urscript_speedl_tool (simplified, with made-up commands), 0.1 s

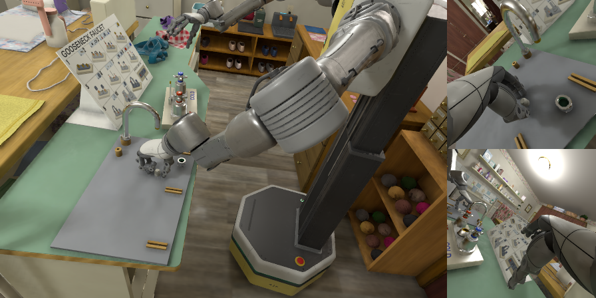R -129 448 1212, -40 79 -47, -52 -62 -60, 104, tips 9 -10 133, 25 112 135, 6 113 135, -11 113 131. L -127 612 574, 0 100 0, 93 0 -36, 29, tips 15 -28 134, 25 -73 135, 7 -73 135, -11 -43 72. Base. Camera 1479, 8 66 75, 99 -12 0

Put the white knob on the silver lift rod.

right: speedl(in_tool([0.000, 0.000, 0.000, 0.00, 0.00, 0.00]), a=5)
right: rq_move(0)
right: set_thumb([0.000, 0.000, 0.000])
right: set_index([0.000, 0.000, 0.000])
right: set_middle([0.000, 0.000, 0.000])
right: set_ring([0.000, 0.000, 0.000])
left: speedl(in_tool([0.000, 0.000, 0.000, 0.00, 0.00, 0.00]), a=5)
left: rq_move(207)
left: set_thumb([0.000, -0.010, 0.000])
left: set_index([0.000, 0.012, 0.000])
left: set_middle([0.000, 0.000, 0.000])
left: set_ring([0.000, 0.000, 0.000])
set_base([0.000, 0.000, 0.00])
